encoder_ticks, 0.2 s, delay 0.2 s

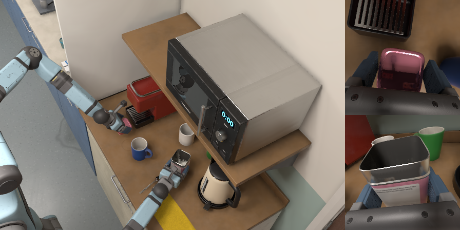R joints 32 5 -37 60 -138 0 -19, 790 -47 80, 87 48 -9, 48 -88 0, 73. L joints 84 42 -122 95 -150 44 92, 672 292 84, 64 0 -77, 0 -100 0, 81. Torso joints 481. Camera 211 -802 1658, 35 51 -78, 86 -51 5
2413,2110,1624,2735,480,2046,1827,73,3001,2527,662,3132,336,2547,3097,81,481

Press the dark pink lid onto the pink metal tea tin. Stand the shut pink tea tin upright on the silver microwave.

2316,2142,1601,2905,465,2099,1815,63,3094,2530,653,3244,419,2559,3010,71,481
